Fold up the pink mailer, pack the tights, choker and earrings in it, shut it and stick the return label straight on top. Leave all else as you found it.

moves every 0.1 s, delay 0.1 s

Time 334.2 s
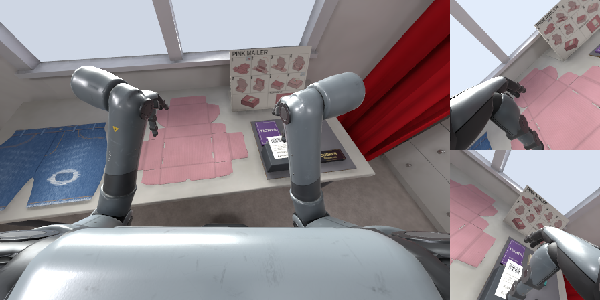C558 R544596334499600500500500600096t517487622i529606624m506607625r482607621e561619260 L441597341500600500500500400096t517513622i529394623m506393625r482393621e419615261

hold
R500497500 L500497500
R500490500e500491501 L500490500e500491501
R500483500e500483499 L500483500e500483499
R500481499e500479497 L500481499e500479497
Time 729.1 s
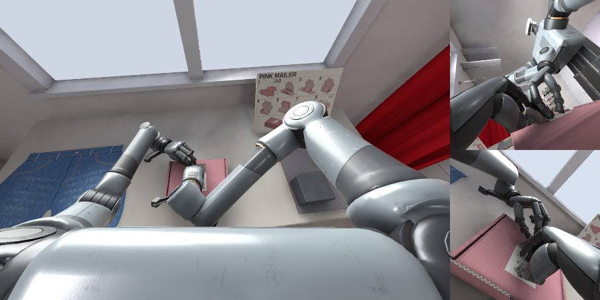C558 R467644300499600503494497600017t516530623i525564624m506563624r486565621e548571311 L463639318573541446457590510014t517468623i525437625m506438624r487460567e411609270

Rt501501500 L499500503500499500500
Rt501500500 L498500503t500500501
Rt501499500i500501500 L498500503500499500500
L498500504500498500500
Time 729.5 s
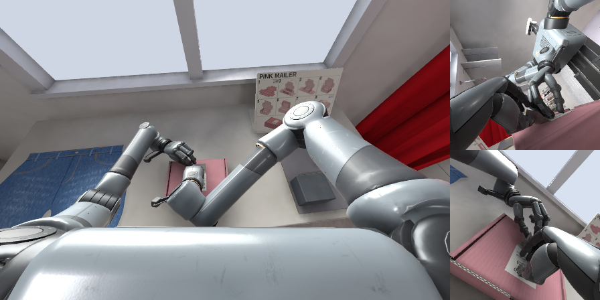C558 R467644300499600503494497600017t516531623i525564624m506564624r486565621e548571311 L463639319574541447457590509016t517470624i525437625m506438624r487460567e411609269

Rm500501501 L498501504t500498500
Rt501502500i500499500 L498500503500498500500
Rt501505499i500497500m500499500 L499500504t500497499
Rt501506499 L498500504500498500500
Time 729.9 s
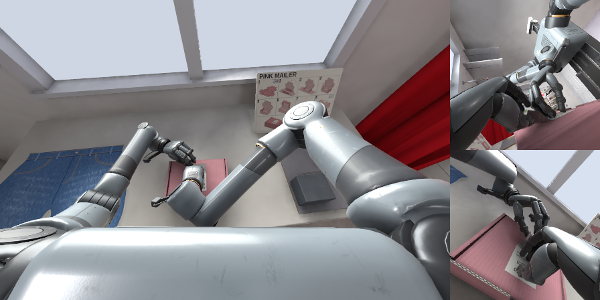C558 R467644300499600503494497600017t516531622i525564624m506564624r486565621e548571311 L463639320575541449456590508015t517469624i525437625m506438624r487460567e411609269

L499501503t500500499
Rt501504500i500498500 L499501502499499500500t500501500
R501511500t501501500i500499500m500501500 L499500503499498500500
Rt501500500i500501500
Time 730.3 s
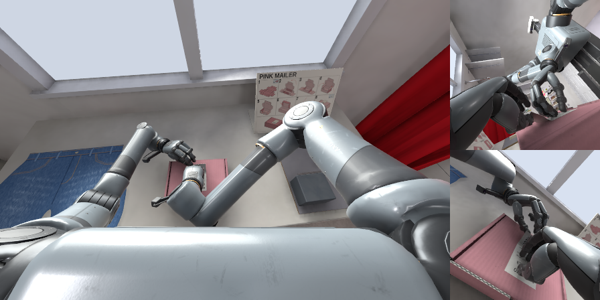C558 R467644300499600503494497600014t516533622i525563624m506563624r486565621e548571311 L462639321576541450456590507014t517469623i525437625m506438624r487460567e411609269

Rt501498501 L498501503500499500500
Ri500501501m500501501 L498501503500499500500
L498501503500498500500
L498501503
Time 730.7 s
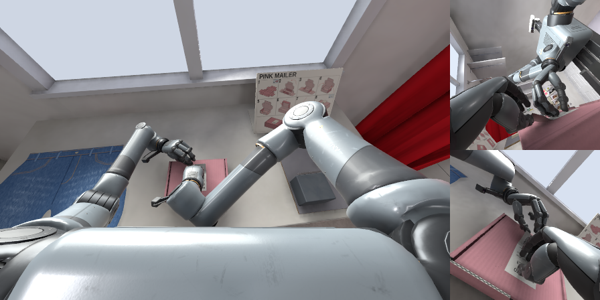C558 R467644300499600503494497600014t516533622i525563624m506563624r486565621e548571311 L462639321577541452456590506015t517469624i525437625m506438624r487460567e410609269

L499501503500498499500
Rt501497501 L499500504
Rm500502501 L498500503500498500500
Ri500502501 L498500503
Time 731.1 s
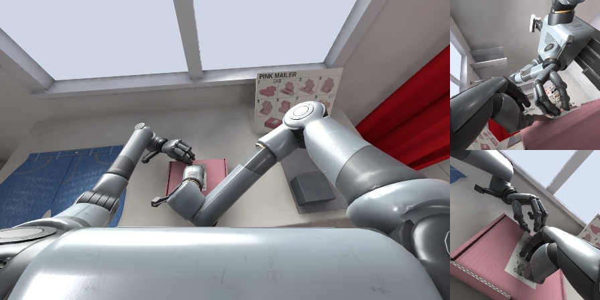C558 R467644300499600503494497600014t516533623i525563624m506563624r486565621e548571311 L462639323579541454456590505015t517469624i525437625m506438624r487460567e410609269

L499501503500499500500
Rt501496501 L499501504500498500500
hold
L498501503500499500500
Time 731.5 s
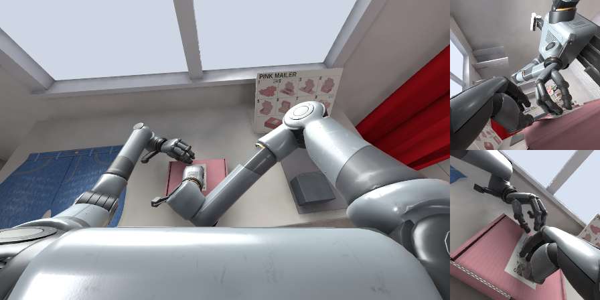C558 R467644300499600503494497600014t516533623i525562624m506563624r486565621e548571311 L461639323580541456456590504015t517469624i525437625m506438624r487460567e410609268

L498501503500498500500
hold
L499500502
hold
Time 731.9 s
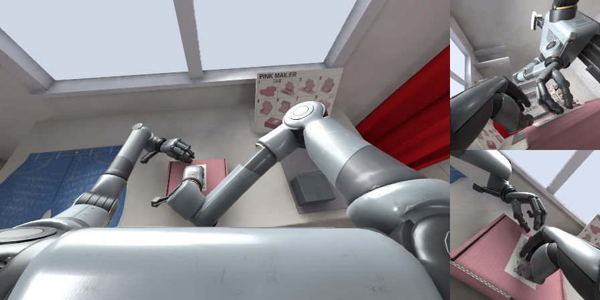C558 R467644300499600503495496600014t516532622i525562624m506563624r486565621e548571311 L461639324581541458456590503015t517469624i525437625m506438624r487460567e410609268

hold
L499501501
hold
hold
L499502502
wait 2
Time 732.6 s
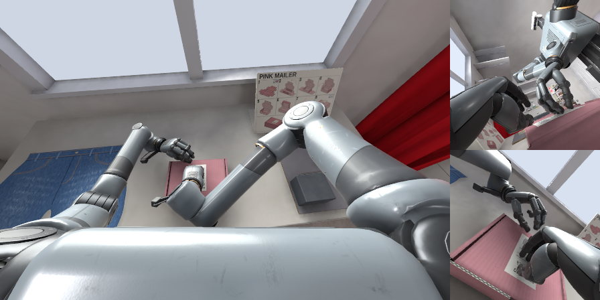C558 R467644300499600504494496600014t516532622i525562624m506563624r486565621e548571311 L461639324581541458456590503015t517469624i525437625m506438624r487460567e410609268

R501510499 L499500501
R501503500 L495495504
R501496500 L490490507t500501500i500499500m500498500
R501494500 L484483508
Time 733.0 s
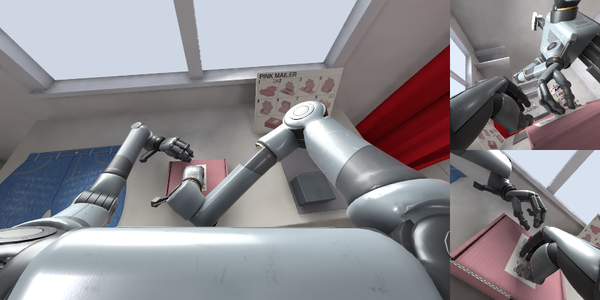C558 R467644299499600503494497600018t517530623i525563625m506564625r486565621e548571311 L460637325581541458456590503015t517469624i525437625m506438624r487460567e410608268

R500493500t500499500i500501500 L479479508t500503500i500497500m500497500
R500494499i500501500 L478480505t500503500i500497500m500497500
R500495500 L482486502
Rt500499500 L492494500
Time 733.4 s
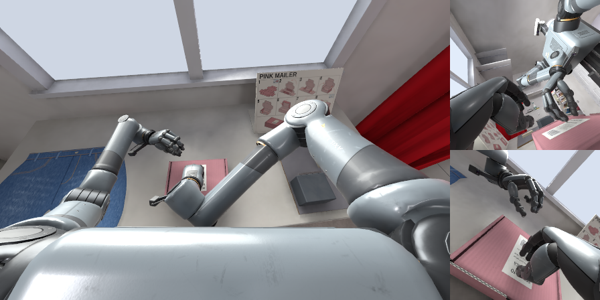C558 R468641299500600502495498600020t517529623i525565625m506565625r486565621e549570311 L451629328581541458456590503021t517472624i525434625m506434624r487460567e406605269

R500500500
hold
R500500500 L497497500t500503500i500497500m500497500
R500500500501500501500 L487490499500499501500
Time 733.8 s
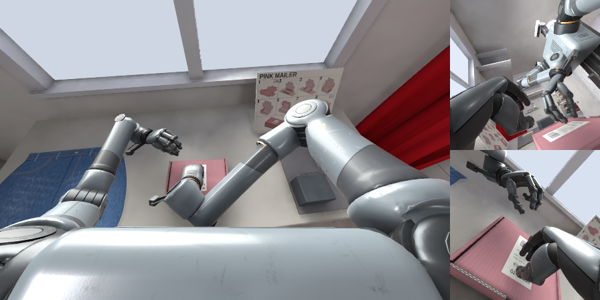C558 R468641299500600502495498600021t517528623i525565625m506565625r486565621e549570311 L450628328581541458456590503022t517473624i525434625m506434624r487460567e405605269

L478486498501498502500t500503500i500497500
L476487496501496503500t500504500i500497500m500497500
L477489495502494505500i500497500m500497500
L477491493502492507500t500505500i500496500m500496500
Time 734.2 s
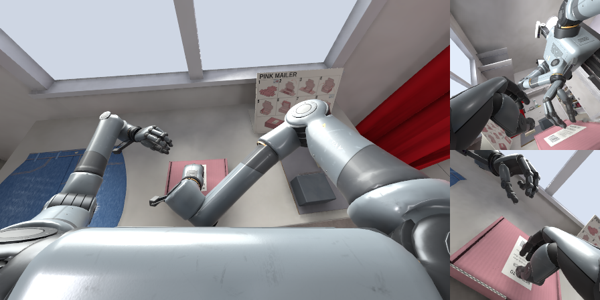C558 R468641299499600503495497600021t517528623i525565625m506565625r486565621e549570311 L440623327581545462452588502030t517477624i526430625m506430624r487460567e400603266

L476493492503490508500t500503500
L475495491504488510500t500505500i500495500m500495500
L474496490504486511500t500503500i500497500m500497500e479488465
L475496489504486511500t500505500i500495500m500495500e480486463
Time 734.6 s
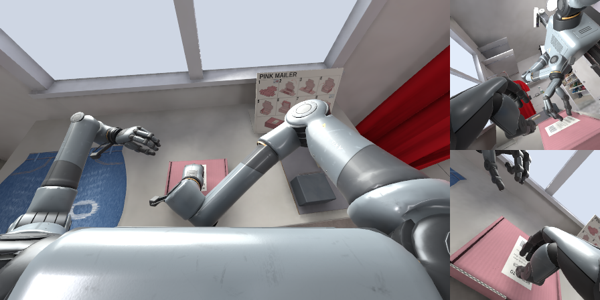C558 R468641299499600503495497600021t517528623i525565625m506565625r486565621e549570311 L430621324579558479440580497040t517481624i526425625m506425624r487460567e392600254

L476496489504486511500t500503500i500498500m500498500
R500500500 L476497489504486511500t500505500i500495500m500495500
L476497489504486512500t500503500i500497500m500497500
L476497489504486512500t500506500i501494500m500494500
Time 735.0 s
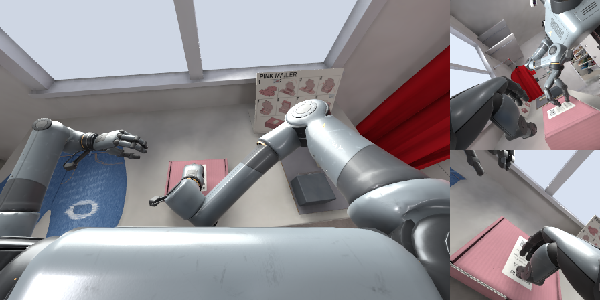C558 R468641299499600503495497600021t517528623i525565625m506565625r486565621e549570311 L418619320570572499429569487049t516486624i527420625m506420624r487460567e384594237

L477497490504487511500t500503500i500498500m500498500
L480498491503488509500t500505500i500495500m500495500
L486498493502491507500m500497500
L493499497
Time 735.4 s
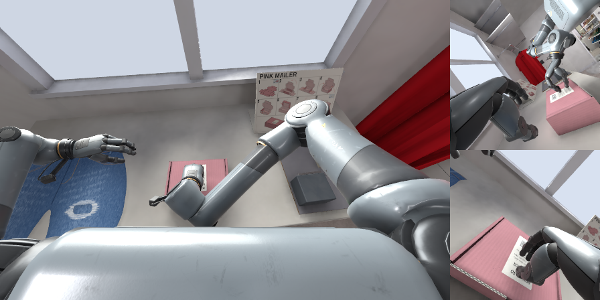C558 R468641299499600503495497600021t517528623i525565625m506565625r486565621e549570311 L408619317556581516422558476059t516491624i527415625m506415624r487460567e383589223

L498500500501499501500
hold
hold
R500500500
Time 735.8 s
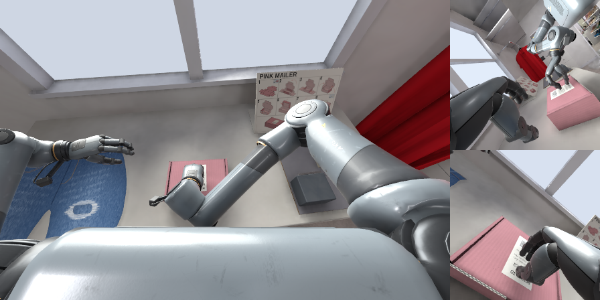C558 R468641299499600503495497600021t517528623i525565625m506565625r486565621e549570311 L407619316554582518422557475062t516493624i527414625m506414624r487460567e383588220

hold
L502500499
L502500498
hold
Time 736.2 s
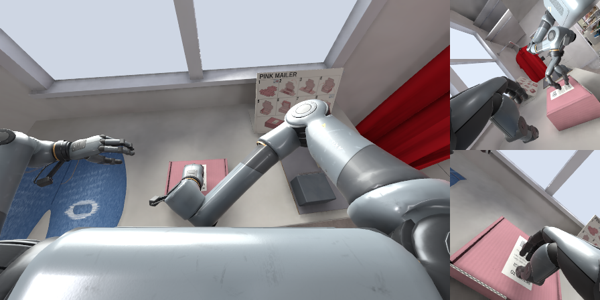C558 R467641299499600503495497600021t517528623i525565625m506565625r486565621e549570311 L408619316554582518422557475062t516493624i527414625m506414624r487460567e383588220

hold
hold
R500500505
R500500511
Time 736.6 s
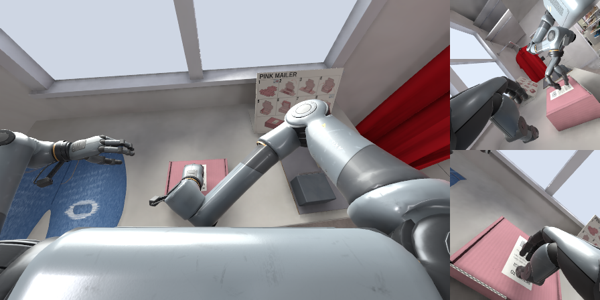C558 R467641300499600503494497600021t517528623i525565625m506565625r486565621e549570311 L408619316554582518422557475062t516493624i527414625m506414624r487460567e383588219

R500500516
R500500518
R500500519
R500502519e504494502
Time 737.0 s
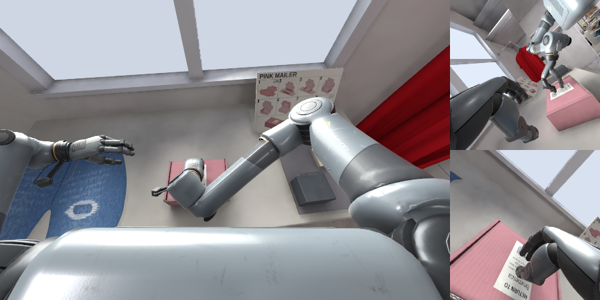C558 R467641307499600503495497600021t517528623i525565625m506565625r486565621e551569312 L408619316554582518422557475062t516493624i527414625m506414624r487460567e383588219

R500503516e503494502
R501503512
R501502507
R500501502
